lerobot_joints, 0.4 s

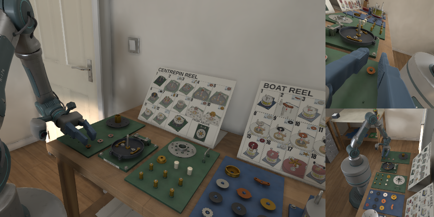R joints 10 38 121 -43 89 -16, 284 -219 50, -78 -56 -27, -58 81 3, 24. Torso joints 75. Base. Camera -368 -244 431, 86 -35 -37, -35 -93 7
{"j1.pos": 10.2, "j2.pos": 38.3, "j3.pos": 120.8, "j4.pos": -43.4, "j5.pos": 89.1, "j6.pos": -16.3, "grip.pos": 27, "t1.pos": 75.0, "forward.pos": 0.0, "left.pos": 0.0, "turn_left.pos": 0.0}

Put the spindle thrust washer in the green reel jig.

{"j1.pos": 10.2, "j2.pos": 39.5, "j3.pos": 120.7, "j4.pos": -43.2, "j5.pos": 88.1, "j6.pos": -15.6, "grip.pos": 27, "t1.pos": 75.0, "forward.pos": 0.1, "left.pos": 0.1, "turn_left.pos": 0.0}
